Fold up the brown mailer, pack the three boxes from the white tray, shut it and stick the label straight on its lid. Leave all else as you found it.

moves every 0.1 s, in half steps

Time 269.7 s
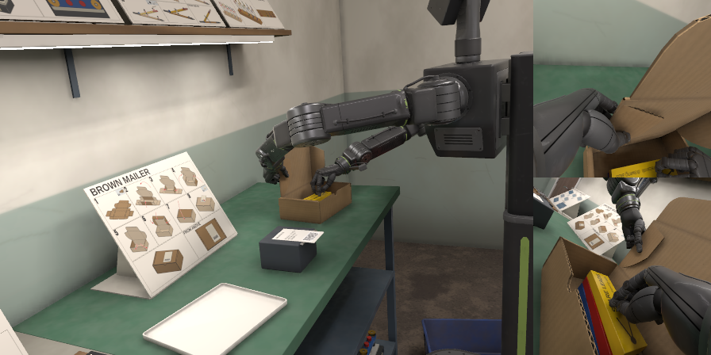C514 R533613646459588478413454481000t513545600i522542605m504546603r491535551l482534546e637566689 L505592637563553557577469444003t509467603i519454604m500448605r492464548l481465543e520538533

Lt507479490i499507497m504515492r500500499
L504506496t503492497i500503499m502506498r500500499
L508506494t499500500i500499500m499500500r500500501
Rm500500503 L510508494t499501500i500499500m497498500r500500501
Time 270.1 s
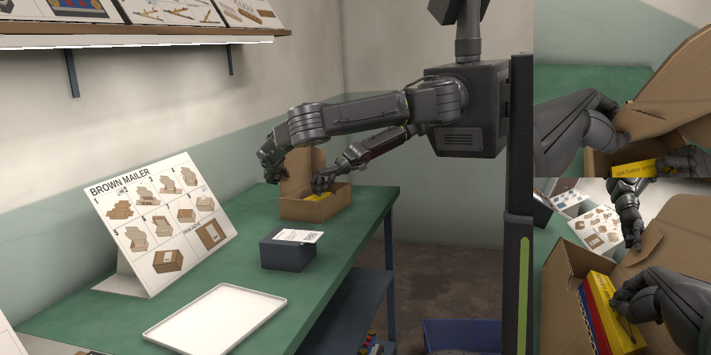C514 R533613646459588478413455481000t513544600i522542605m504546603r491535551l482534546e637566689 L505592637563553557577469444005t509468603i519453604m503448605r492464547l481465543e520538533

L510510492i499500500m499500500
L510510490i500499500m499500500
L510510490t500501500i500498500m499499500
L511510488t501511500i501490501m499492500r500501502l500500501
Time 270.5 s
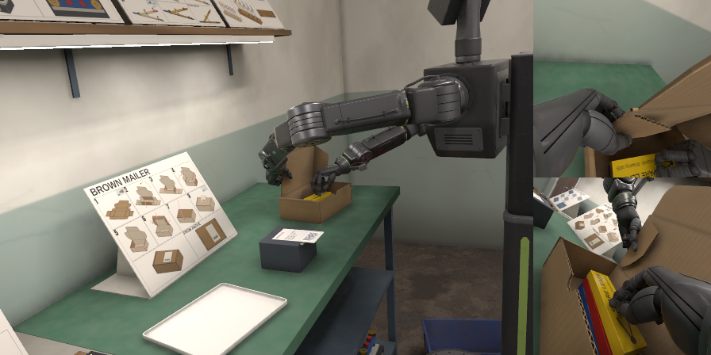C514 R533613646459588478413454481000t513544600i522542605m504546603r491535551l482534546e637566689 L507593635563553556577469444012t508471604i519450604m500442606r492464548l481465543e520538531

L511512486t503507500i501493501m501498499r500501504
L503510478t504512500i501488501m503494499l501502504e501498486
L491508470t505508500i501491500r500500503l500501503
L484506465t505513500i500485499m504493498l501502505
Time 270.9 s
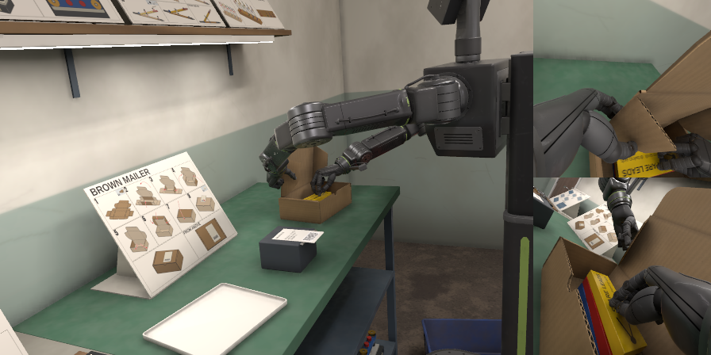C514 R533613646459588478413454481000t513543601i522542605m504546603r491535551l482534546e637566689 L507594632563553556577468444037t512484604i520437605m503432606r492465552l482466546e520537529

L478504463t504510500i500495500r500500502
L466502456t501509500i500495500m504493498
L458500452500500500500t499497501i500503501m502497500r500501503l500500502
L466496458500502506500t498493500i500505500m500499501
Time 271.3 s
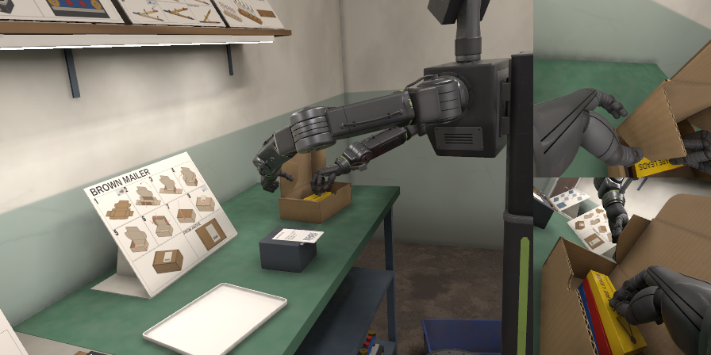C514 R533613646459588478413455480000t513542601i522542605m504546603r491535551l482534546e637566689 L502595624563554556577468444049t514490604i520432605m507425604r492465555l482467550e521539523

L483488471501504514500t498493500m498500501
Rt500503498i498495498m499496500 L503474476503506528500t499495500i500505500
Rt502514492i496489495m499490497 L517460477504508542500t500496500i500504500
Rt503520488i495486494m500487495r500501498l500500498e496508496 L523448471503510554500t500501500i499500500m500501500e508420458
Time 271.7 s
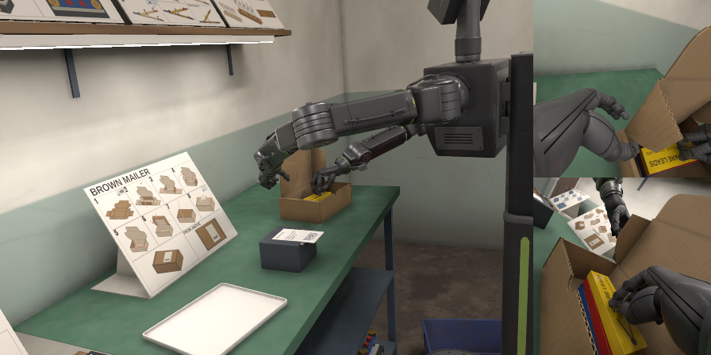C514 R533613646459588478413454480000t513548598i522540604m502545602r491535551l482534546e637566689 L502591620555563555579482441039t513484604i520438605m505426605r492466556l482467550e522536518

Ri494488494 L527442469503512562500t501490498i499505499m500507500r500500499l500500499e512402463
Rt502510494 L531444471503512558500t499500500i500501500m500502500r499500500l501500500e516414463
Ri498485493r500501498l500501499 L533448476504514552500t500499500m500506500e518462455
Rl500501499 L535452482504512548500m500505500e521506443
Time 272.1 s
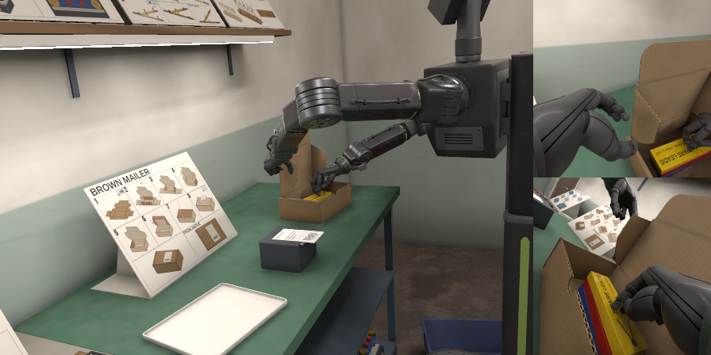C514 R533613646459588478413454480000t512554595i518541605m503544602r491536548l481534544e637566689 L506582615536577553576509436034t513482604i520439605m505431605r491466555l482467550e524523511

Rt504508496m501489496 L534446492500510550500e519528447
Rt502504498i498488493m500491497r500501498l500501498 L538434506498504552500m500505500e512522469
Rt501497503i500492496m501495500 L541420530494500550500m500504500e500504496
Rt500489506i502497497m502500501r500501498 L544414550492496546500m500502500e488484531
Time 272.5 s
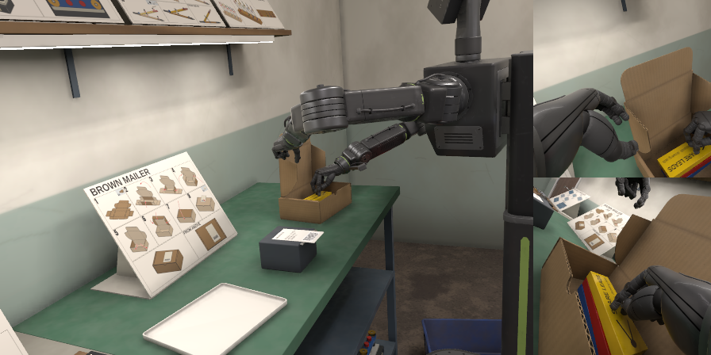C514 R533613646459588478413455480000t512553597i520539604m503542601r491537546l481536542e637565689 L511572616514585551569528434031t513482604i520439605m505437605r491466556l482467550e527527505

Rt500484508i502501499m503503503r500500499 L547412568490494540500t501489498i500506499m500504499r500500499l500500499
Rr500499501l501499501 L548416578492492536500t500500501i500501500m500502500r501500500l500501500
Rt497487506r500498503l501499503 L544426588497490530500t500494499i500503499m500503499r500500499l500500499
Ri499499500r500498504l501499503 L537438596503490524500t499505501i500497501m500500501r500500501l500500501
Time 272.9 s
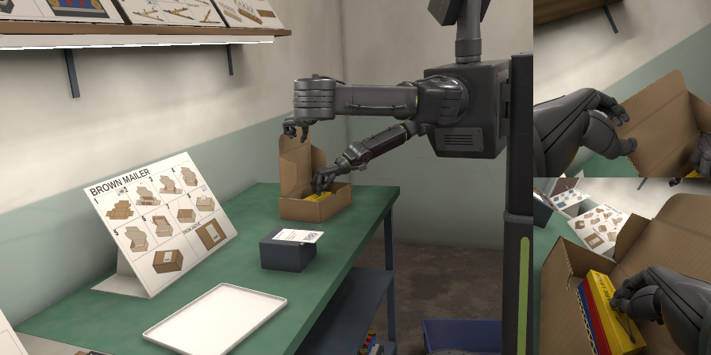C514 R533613646459589479413455480000t514548600i522542603m505544601r492536548l482535543e637566689 L518559628495588547566539435024t513478604i520442605m505440604r492466555l482467550e523522516

Ri500499500l501499503 L529450604507492520500
L521460607511492517500e489486612
Rr500500501 L507472602511494513500i500499500e495492604
L494484590512494509500t500501500e500496588
